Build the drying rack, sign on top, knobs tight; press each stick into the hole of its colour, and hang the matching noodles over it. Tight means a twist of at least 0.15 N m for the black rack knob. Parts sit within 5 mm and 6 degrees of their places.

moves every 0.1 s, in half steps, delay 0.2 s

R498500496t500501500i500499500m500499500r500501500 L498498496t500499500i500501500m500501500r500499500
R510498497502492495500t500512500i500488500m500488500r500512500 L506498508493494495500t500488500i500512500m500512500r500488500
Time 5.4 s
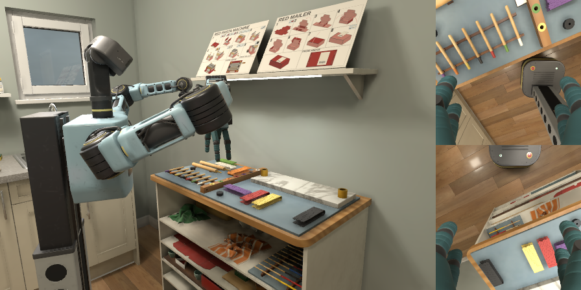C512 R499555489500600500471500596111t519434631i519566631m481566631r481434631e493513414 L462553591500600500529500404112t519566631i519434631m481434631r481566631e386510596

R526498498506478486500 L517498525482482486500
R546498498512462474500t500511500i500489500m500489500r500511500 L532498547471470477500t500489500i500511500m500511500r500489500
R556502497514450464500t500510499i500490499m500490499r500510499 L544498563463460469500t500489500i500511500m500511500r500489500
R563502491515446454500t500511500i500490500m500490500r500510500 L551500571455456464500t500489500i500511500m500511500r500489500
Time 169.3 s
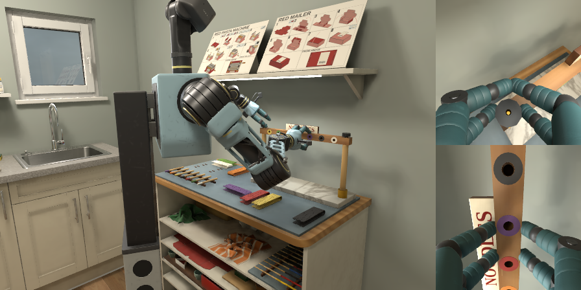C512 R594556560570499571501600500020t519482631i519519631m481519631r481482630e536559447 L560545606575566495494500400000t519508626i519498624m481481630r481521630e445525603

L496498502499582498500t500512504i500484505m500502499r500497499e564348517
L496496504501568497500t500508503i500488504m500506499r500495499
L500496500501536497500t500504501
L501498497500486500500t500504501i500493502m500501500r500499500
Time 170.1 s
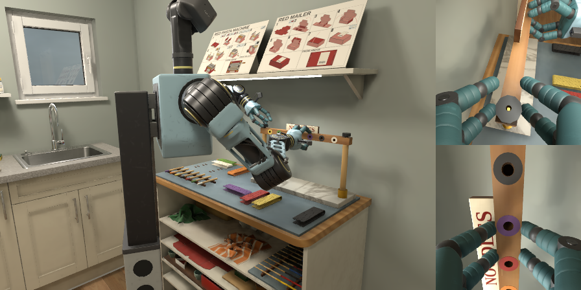C512 R594556560570499571501600500020t519482631i519519631m481519631r481482630e536559447 L559546605565566461449499414030t519524631i519478630m481476631r481524631e449518605

L501492502503372496500t500499500i500501500m500499500r500499500
L502492499503382496500t500495499i500508499m500508499r500493499
L501492497502400495500t500497500i500504500m500503500r500497500
L500494500502434495500t500490500i500505500m500511500r500490500
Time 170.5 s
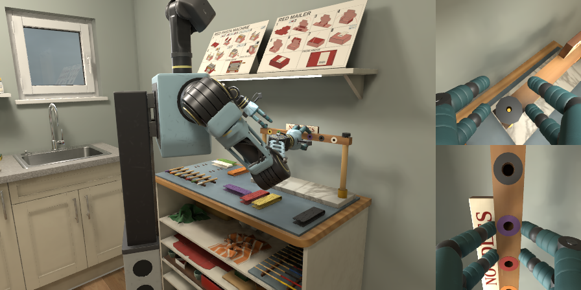C512 R594556560570499571501600500020t519482631i519519631m481519631r481482630e536559447 L560546607573566515520500402040t519528631i519472631m481471631r481528631e445522603

Lt500496500i500504500m500504500r500496500
Lt500496500i500504500m500504500r500496500
L497500499501500502500t500497500i500505500m500499500r500501500
L499500498501514502500t500495499i500507498m500508498r500492498
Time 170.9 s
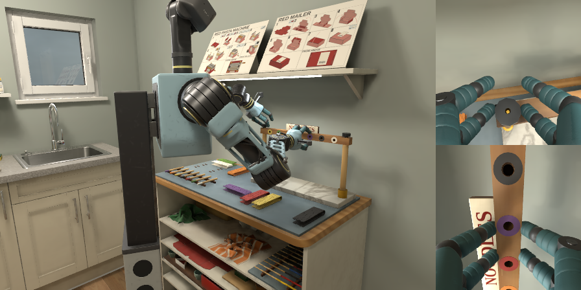C512 R594556560570499571501600500020t519482631i519519631m481519631r481482630e536559447 L560545608565564541554500416027t519521631i519478631m481477631r481522631e450512605

L501500497501532502500t500485494i500521491m500524490r500476490
L499502498498562501500t500478489i500533481m500538480r500463480e457578481
L499502498498588501500i500528483
L497502499500610500500t500493497i500512494m500532485r500470485
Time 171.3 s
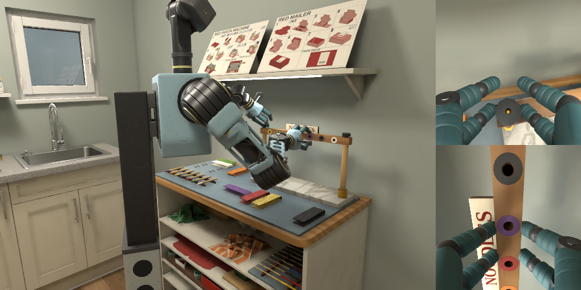C512 R594556560570499571501600500020t519482631i519519631m481519631r481482630e536559447 L560545608568565534544501410005t519511628i519491627m481479631r481520630e447520604

L499502498499620498500t500499500i500503499m500524490r500477490
L501500497498616496500t500505502i500494503m500515495r500486495
L501500497498606496500t500511504i500485505m500505499r500496499
L498500501498590496500t500511504i500485505m500504499r500497500e568358520
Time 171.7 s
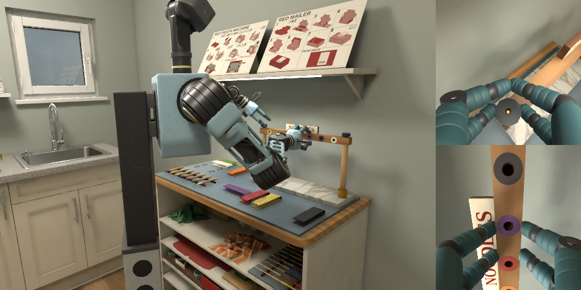C512 R594556560570499571501600500020t519482631i519519631m481519631r481482630e536559447 L560545606574566486481500402000t519508626i519496625m481479631r481520630e446522603

L497498504499574498500t500504501i500494502m500511497r500491498
L501496502499540498500m500511497
L500498500500488500500t500503500i500497500m500504498r500497498
L500500496501442502500t500510502i500489502m500495500r500505500e437632493
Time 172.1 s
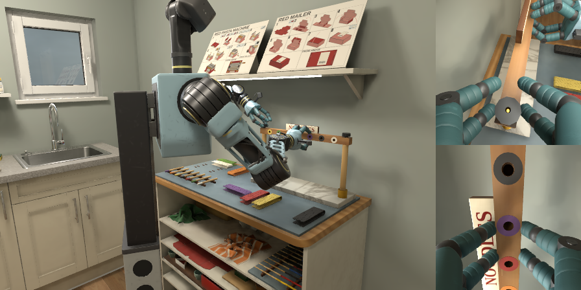C512 R594556560570499571501600500020t519482631i519519631m481519631r481482630e536559447 L559545606557565450434500425017t519518630i519484629m481479631r481521631e457501606

L501500493500408500500t500512502i500486502m500492500r500508500e421668481
L504496498502390499500i500489502m500492501r500509501
L501494506502378499500m500494500r500506500
L500492504504374498500m500497500r500502500
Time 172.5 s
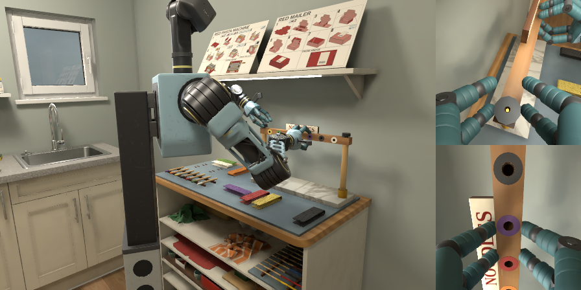C512 R594556560570499571501600500020t519482631i519519631m481519631r481482630e536559447 L560546605570566471462499407035t519526631i519475630m481474631r481525631e446523603

L500494500503382496500m500499500
L501494497502396495500
L500496500502428495500m500501500
hold
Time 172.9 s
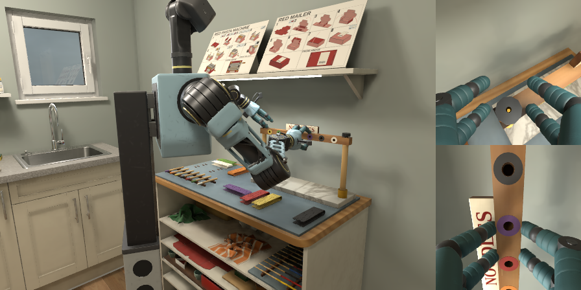C512 R594556560570499571501600500020t519482631i519519631m481519631r481482630e536559447 L560545607571566525533500406041t519529631i519471631m481470631r481529631e447519604

hold
hold
L499498498
hold
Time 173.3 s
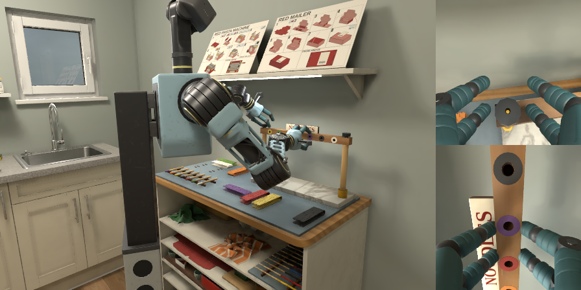C512 R594556560570499571501600500020t519482631i519519631m481519631r481482630e536559447 L559545608564564542555500416041t519529631i519471631m481471631r481529631e450512605

Lt500496500i500504500m500503500r500497500
Lt500493500i500507500m500507500r500493500
L499500498501500502500t500488497i500518495m500518495r500482495
Lt500495500i500505500m500505500r500495500
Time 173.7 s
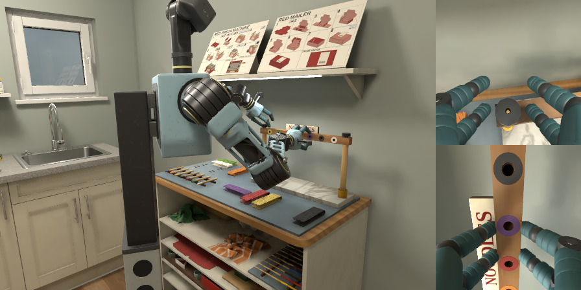C512 R594556560570499571501600500020t519482631i519519631m481519631r481482630e536559447 L560545608564564542555500416038t519527631i519473631m481472631r481528631e451512606

L499498498501502502500t500496500i500504500
L499498498498514501500t500499500i500501500m500504499r500496499
L499500498498530501500t500486495i500522491m500524491r500476491
L498502496498558501500t500476488i500537478m500539478r500460478
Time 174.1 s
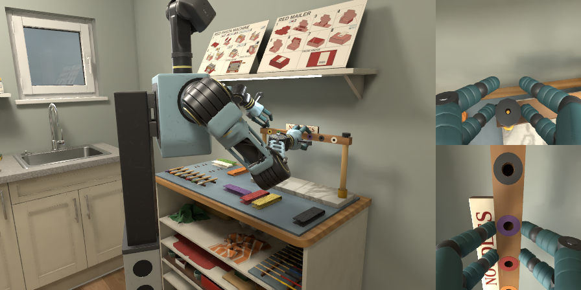C512 R594556560570499571501600500020t519482631i519519631m481519631r481482630e536559447 L560545608564565542554501416022t519519631i519481630m481477631r481523631e450512605

L498502496500586500500t500476487i500535476m500541475r500459475
L498502496500608500500t500488494i500518488m500536480r500463479
L499502498499620498500t500495498i500508495m500528487r500471486
L501500497498618496500t500501500i500499500m500519492r500480492e529448517
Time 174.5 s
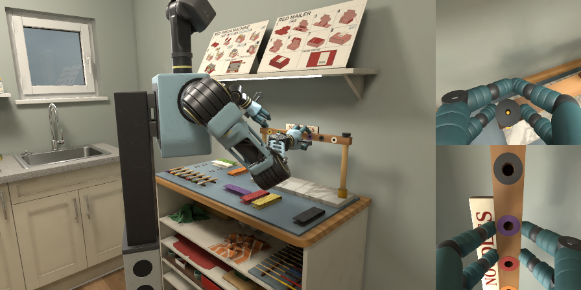C512 R594556560570499571501600500020t519482631i519519631m481519631r481482630e536559447 L560545607574566515519500402000t519508626i519499623m481480630r481520630e444526602

L501500497498610496500t500508502i500491503m500510497r500489496
L498498501498594496500t500513504i500483506m500501500r500498500
L497498504499576498500t500509503i500488505m500505499r500495499e580352508
Re504496500 L500496504501540497500i500492503
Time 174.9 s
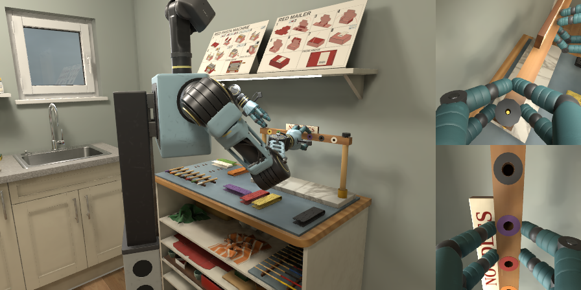C512 R594556560570499571501600500020t519482631i519519631m481519631r481482630e536559447 L559545605566566463452500413002t519512627i519494625m481479630r481521630e451511606

L500498500502488499500t500504501i500493502m500501500r500500499
L499500494501440502500t500508501i500488502m500495501r500505500e435628494
L501500493500406500500t500510501i500486502m500492501r500508500
L503496501502386499500i500490501m500493501
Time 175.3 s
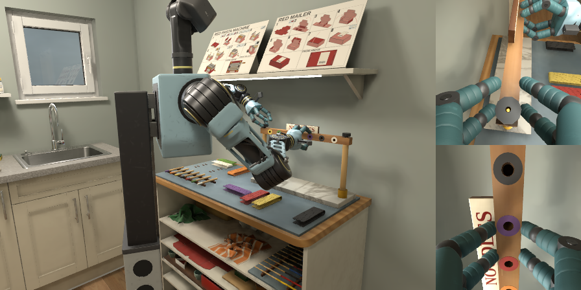C512 R594556560570499571501600500020t519482631i519519631m481519631r481482630e536559447 L559545606559566453438500421023t519521630i519482630m481478630r481522631e452509606

L503494505504372498500m500494500
L502492504503368496500t500499500i500501500m500501500r500499500
L502490499502380495500t500494499i500509499m500509498r500492499
L501490497502400495500t500496500i500505500m500505500r500496500
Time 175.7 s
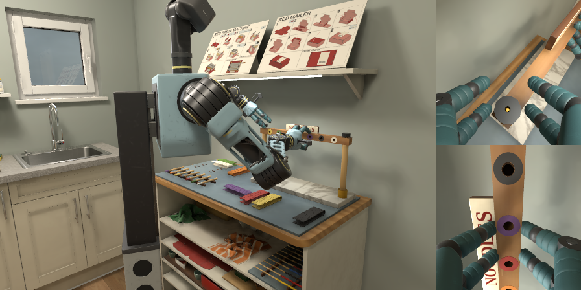C512 R594556560570499571501600500020t519482631i519519631m481519631r481482630e536559447 L560546607574567501501500400042t519530631i519471631m481470631r481528631e444524603

L499494498502436495500t500494500i500505500m500506500r500495500
Lt500488497i500517495m500517495r500483495
Lt500476491i500534483m500535483r500466484
L497500499500502500500t500470483i500544470m500546469r500456470
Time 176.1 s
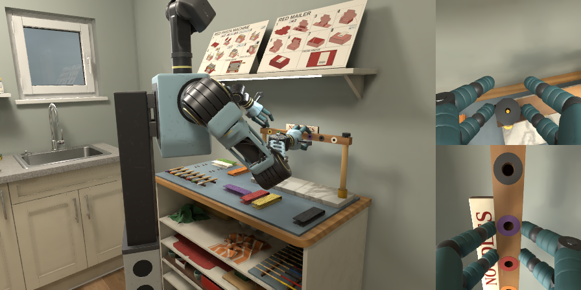C512 R594556560570499571501600500020t519482631i519519631m481519631r481482630e536559447 L560545608565565541553500415030t519524631i519477631m481476631r481523630e450512605

L499500498501516502500t500479488i500532477m500544471r500458472
L501500497499536503500t500490495i500515490m500538477r500463478
L501500497499564503500t500496498i500507496m500531484r500470485
L499500498498592501500t500502501i500498501m500523490r500479491
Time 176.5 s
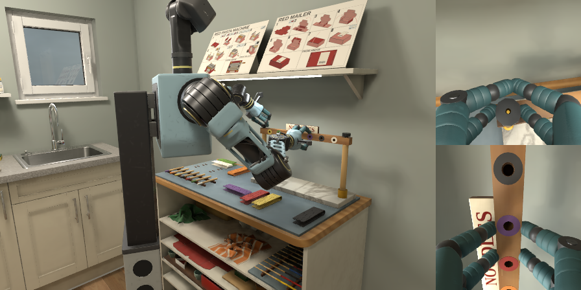C512 R594556560570499571501600500020t519482631i519519631m481519631r481482630e536559447 L560545608566565538550501413000t519508625i519499622m481480630r481519630e449516605

L499502498499612498500t500508503i500490504m500513495r500488496
L499502498499620498500t500514505i500481507m500503499r500498500
L500500496498614496500t500509503i500487505m500507498r500494498e531444518
L500500496498606496500t500495498i500505498m500521492r500479492
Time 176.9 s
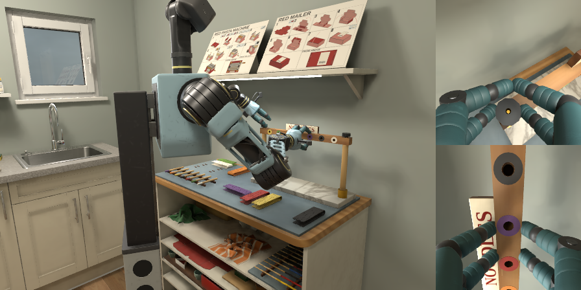C512 R594556560570499571501600500020t519482631i519519631m481519631r481482630e536559447 L560545607575566498497500400003t519513627i519494624m481479630r481520630e445525602

L498496501498590496500t500479490i500527484m500536480r500465481e567344518
L497494504501572497500t500474486i500535475m500544471r500458472
L501496502501534497500t500484491i500524482m500540475r500462476
L498498501500482500500t500500501i500502499m500523490r500478491
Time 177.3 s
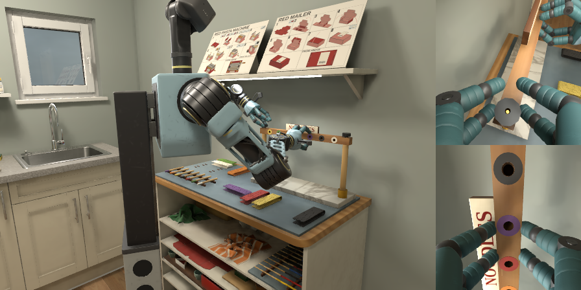C512 R594556560570499571501600500020t519482631i519519631m481519631r481482630e537559447 L559545605561565454440500420000t519509625i519498622m481480630r481519630e455504606

L498500496501436502500t500517506i500479508m500500499r500501500e434638492
L499500494501404502500t500523507i500470510m500491501r500510502
L501498502502384499500t500519505m500490501r500511502
L501496506502370499500i500483504m500491501r500511502
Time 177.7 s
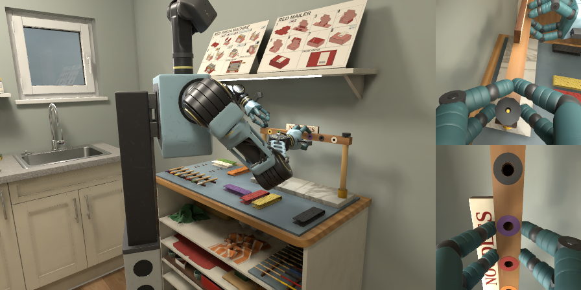C512 R594556560570499571501600500020t519482631i519519631m481519631r481482630e536559447 L559545605565566461449500414008t519516628i519492625m481478630r481520630e449518605

L502492504501368497500m500495500r500504500
L502490499502380495500i500498500m500499500
L501490497502402495500t500499500m500501500
L500492500502438495500
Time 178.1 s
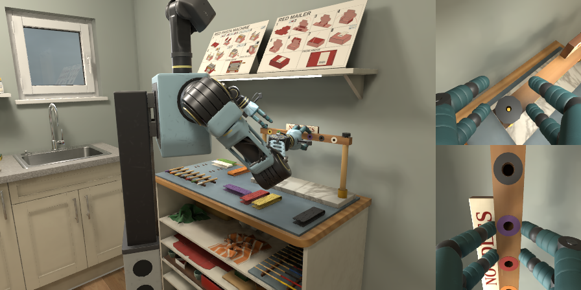C512 R594556560570499571501600500020t519482631i519519631m481519631r481482630e536559447 L560546607573567516522500402044t519530632i519470631m481469631r481530631e446522603

Li500501500r500499500
L497498499502490499500
hold
L499500498
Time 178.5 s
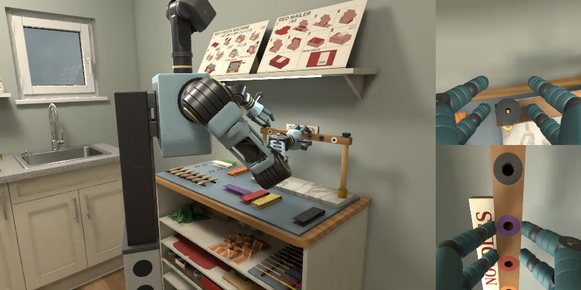C512 R594556560570499571501600500020t519482631i519519631m481519631r481482630e536559447 L560545608564565542554500416043t519530632i519470631m481470631r481530631e451511606

hold
Lt500492500i500507500m500507500r500493500
L499500498500502500500t500495499i500506499m500506499r500494499
L499502498t500484495i500524493m500523493r500477493
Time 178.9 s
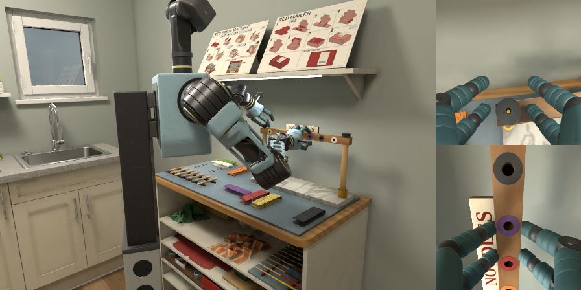C512 R594556560570499571501600500020t519482631i519519631m481519631r481482630e536559447 L560545608564565542555500417043t519529632i519471631m481471631r481529631e451511606

L501502497499502498500t500494500i500505500m500505500r500495500
L501500497500506500500i500503501m500499501r500502501
L499500498498518501500t500501501i500499501m500503500r500496500
L499500498498538501500t500488495i500519492m500523491r500477491e471566487
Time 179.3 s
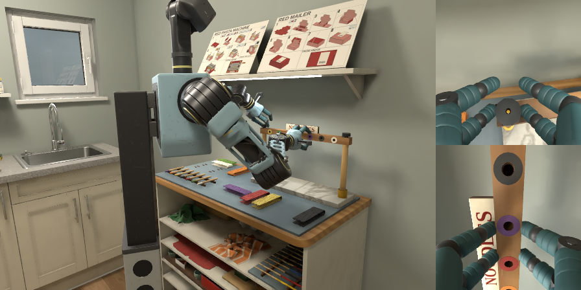C512 R594556560570499571501600500020t519482631i519519631m481519631r481482630e536559447 L560545608564564541554500416016t519517630i519485629m481478630r481522630e451512605

L498502496498568501500t500477488i500534480m500537480r500463480
L498502496500594500500i500531481m500536480r500463479
L499502498500612500500t500491495i500515491m500532484r500469484
L501500497501620497500t500499499i500505498m500523491r500477490
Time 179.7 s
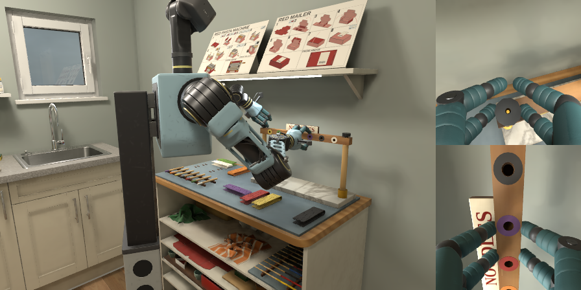C512 R594556560570499571501600500020t519482631i519519631m481519631r481482630e536559447 L560545607572566522529500404000t519508626i519498624m481480630r481520630e445524603

L503500496498614496500t500505502i500496502m500513496r500486495
L498500496498604496500t500511504i500486505m500503500r500496499
L496498502498586496500t500511504i500485505m500502500r500499500e571340518
L498496505499570498500t500505502i500491503m500506499r500495499
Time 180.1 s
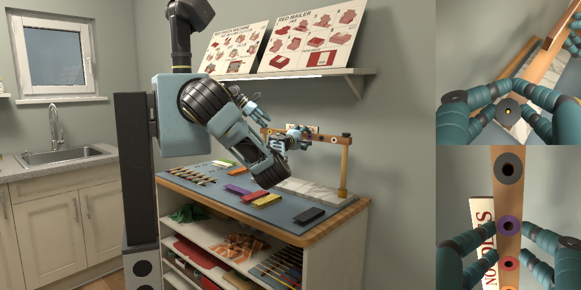C512 R594556560570499571501600500020t519482631i519519631m481519631r481482630e536559447 L560545605569566470461499408000t519511627i519496625m481479630r481520630e449517605

L501496502499530498500t500502501i500496502m500506499r500496499
L501498497500478500500t500505501i500493502m500500499r500501500
L500500491500432500500t500510501i500487502m500494500r500506500e423650493
L502498490502404499500t500510500i500486501m500492500r500508500e423674480
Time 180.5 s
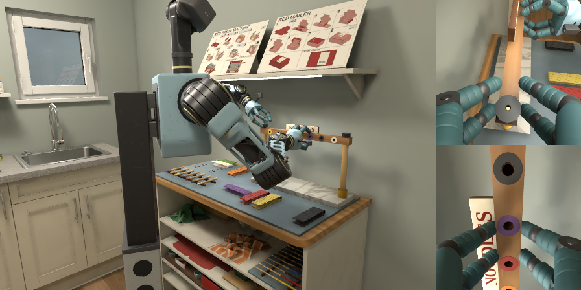C512 R594556560570499571501600501020t519482631i519519631m481519631r481482630e536559447 L559546606556565448433499426018t519519630i519485629m481479631r481521631e456502606

L503494501504386498500t500506500i500491500m500492500
L502492508504374498500i500495500
L500492504503372496500t500499500i500501500m500501500r500499500
L500492500502382495500t500494499i500510498m500510498r500490498
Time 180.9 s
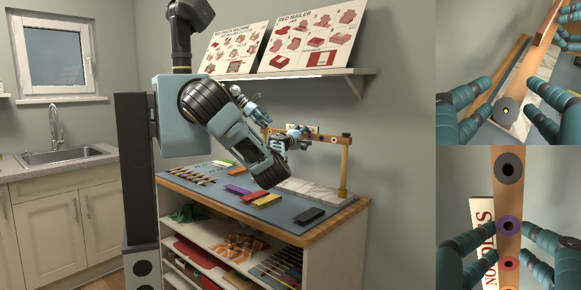C512 R594556560570499571501600500020t519482631i519519631m481519631r481482630e536559447 L560546606574566487483500401041t519529631i519472631m481471631r481528631e444525602

L501492497502402495500t500495500i500505500m500505500r500495500
L502494499503438496500t500496500m500504500
L500498500501472497500t500488497i500517495m500518495r500482495
Lt500476490i500535483m500536483r500465483
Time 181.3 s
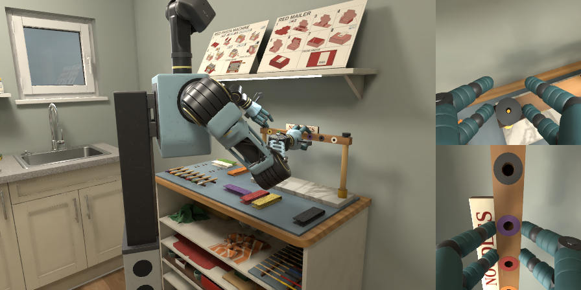C512 R594556560570499571501600501020t519482631i519519631m481519631r481482630e536559447 L560545608567565537548500412031t519524630i519477630m481476630r481523630e450513605

L497500499500504500500t500469484i500544471m500545471r500456471
L499500498500518500500t500478488i500532478r500457471
L499500498499538503500t500489494i500516490m500538477r500462477
L499500498499566503500t500495498i500507496m500530485r500470485
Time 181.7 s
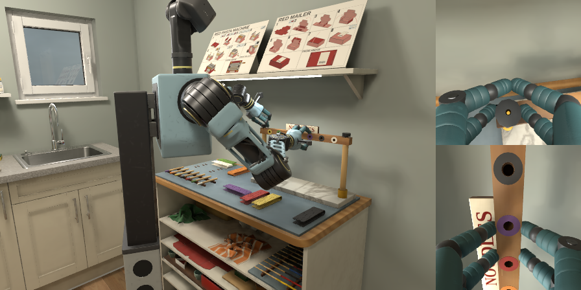C512 R594556560570499571501600500020t519482631i519519631m481519631r481482630e536559447 L560545608565564540553500415000t519508625i519499622m481480630r481519630e450514605

L496502497499594503500t500501501i500499501m500521491r500478491e465568479
L497502499500612500500t500507503i500491504m500512496r500487496
L499502498498620496500t500513504i500482506m500502499r500497499
L501500497498614496500t500513504i500481506m500499500r500499500
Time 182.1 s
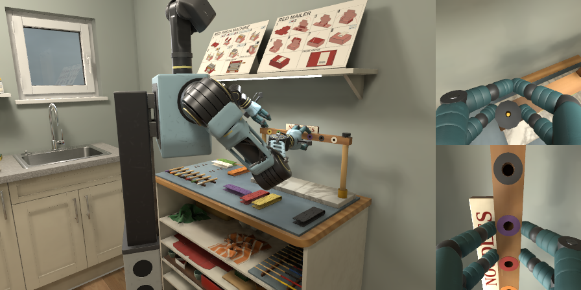C512 R594556560570499571501600500020t519482631i519519631m481519631r481482630e536559447 L560545607574566510513500401000t519510626i519497623m481480630r481520630e444525602

Rt499532482i501456469m501456471r501546463 L499500498498606496500t500501500i500498500m500512496r500486495
L497494504498588496500t500485494i500520490m500528488r500471487e571342516
L496490506500570496500t500474487i500536478m500540476r500460475
L497492504501528497500t500482491i500526484m500535481r500465480
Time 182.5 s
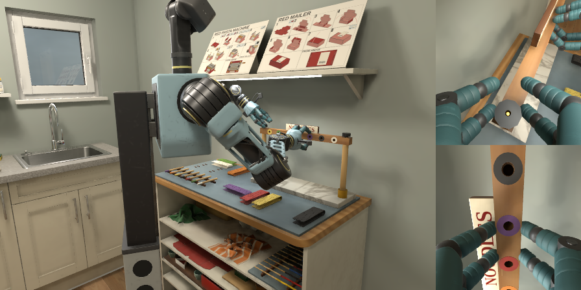C512 R594556560570499571501600500020t518482631i519519631m481519631r481482630e536559447 L560546605564566460448499415019t519519629i519484628m481479630r481520630e452508606

L495494503502480499500t500503501i500499500m500517493r500482492
L496496500501436502500t500518506i500477508m500496500r500503500e429638492
L497496499501408502500t500522506i500470509m500490501r500509501
L498494505503388501500i500474508m500489501r500510501
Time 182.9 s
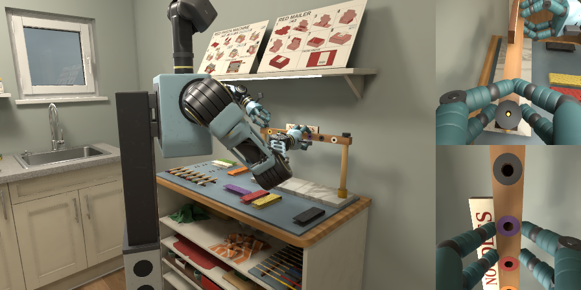C512 R594556560570499571501600501020t518482631i519519631m481519631r481482630e536559447 L560546605560565453439499421000t519510626i519498622m481480630r481520630e452510606

L499494507502374499500t500509501m500491501r500509501
L502492504501368497500t500502500m500495500r500504500
L502490499502380495500i500498500m500499500r500501500
L501490497502398495500m500501500
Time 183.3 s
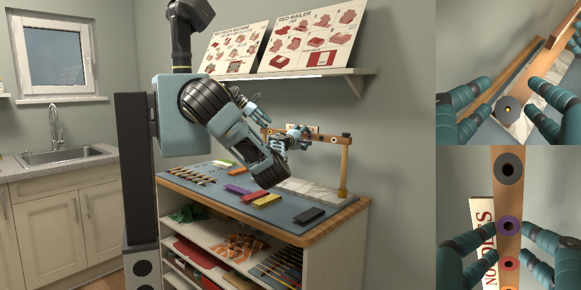C512 R594556560570499571501600501020t518482631i519519631m481519631r481482630e536559447 L559546607574567500500500400043t519530631i519471631m481470631r481529631e444525602

L502492499502434495500m500502500r500499500
Lt500499500i500501500
hold
hold
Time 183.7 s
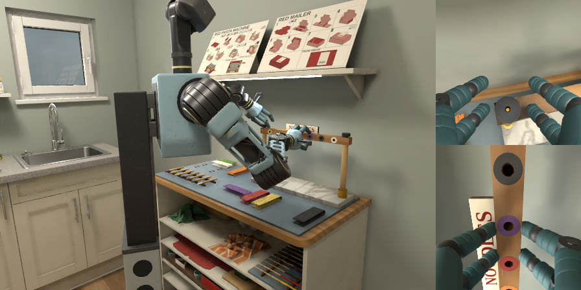C512 R594556560570499571501600501020t518482631i519519631m481519631r481482630e536559447 L560545608565565540553500415044t519530631i519470631m481470631r481530631e451512605

hold
L499500498t500498500i500502500m500502500r500498500
L499500498503500501500t500488500i500512500m500512500r500488500
L499500498503502501500t500496499i500505499m500505499r500495499
